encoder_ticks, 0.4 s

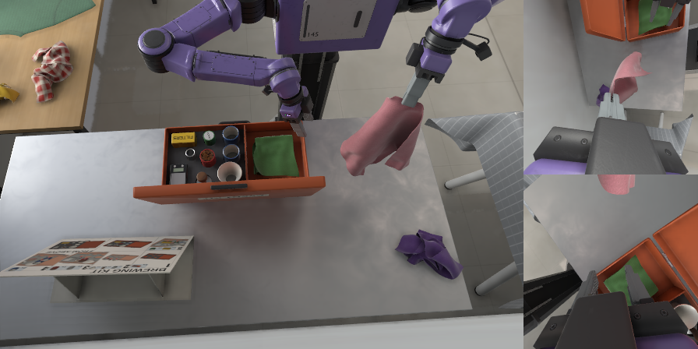R joints 86 63 91 141 -77 -80 38, 363 -99 193, 17 35 -92, 90 -44 0, 50. L joints 145 39 68 103 -30 -92 -24, 475 95 461, 33 -19 -93, -87 32 -37, 3. Torso joints 837. Base. Camera 918 -257 1111, -40 2 -92, 7 100 -1
3023,2766,3078,3649,1174,1142,2477,50,3700,2486,2827,3222,1710,999,1779,3,837,0,0,2048

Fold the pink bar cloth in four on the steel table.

3049,2707,3063,3675,1107,1125,2684,50,3700,2487,2827,3222,1710,1000,1779,0,837,0,0,2048
